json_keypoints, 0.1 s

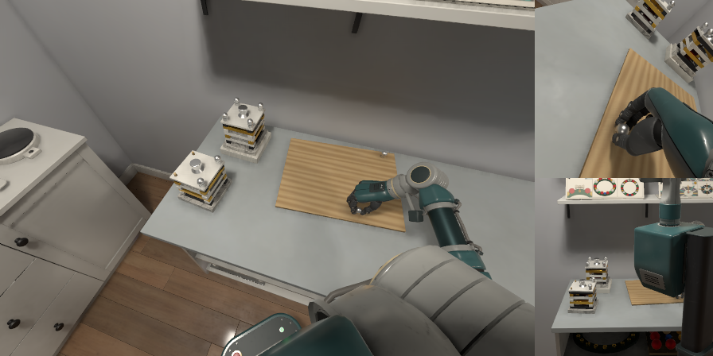R 292 -452 28, -2 0 -100, 70 71 -1, 10, tips 15 33 125, 21 58 126, 3 56 126, -10 40 66, -21 39 60. Base. Head -26 54. Camera 116 -38 673, 53 -26 -81, -44 -90 0
{"arm": {"points": [293.9, -452.8, 148.1, 281.5, -463.0, 28.2, 302.3, -442.0, 28.0], "thumb": [15.5, 32.7, 125.4], "index": [21.2, 58.3, 126.4], "middle": [3.2, 56.1, 125.6], "ring": [-10.0, 40.5, 66.4], "little": [-21.3, 39.3, 59.9]}, "base": [0.0, 0.0, 0.000], "head": [-0.459, 0.936]}

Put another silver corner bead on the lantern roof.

{"arm": {"points": [297.0, -449.2, 168.5, 288.1, -456.0, 48.6, 302.2, -441.8, 48.5], "thumb": [16.0, 56.9, 116.8], "index": [20.3, 47.2, 122.6], "middle": [4.4, 46.2, 120.6], "ring": [-10.2, 40.5, 66.6], "little": [-21.0, 39.3, 60.0]}}
